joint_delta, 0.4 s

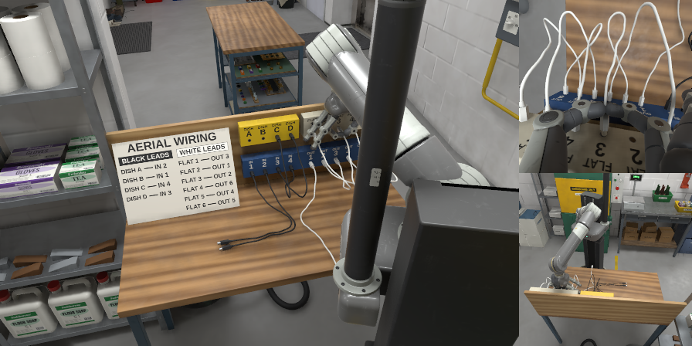R joints -49 57 -48 79 -124 -75 84, 666 190 214, -1 -14 -99, -44 89 -12, 0, tips 0 -12 158, 30 124 157, 0 9 160, -30 129 153. Torso joints 883. Base. Camera -557 218 944, 78 18 -59, 20 -98 -4

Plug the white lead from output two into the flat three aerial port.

R491484496519500540459500t500503499i500500500m500497497r500498503 B500500500
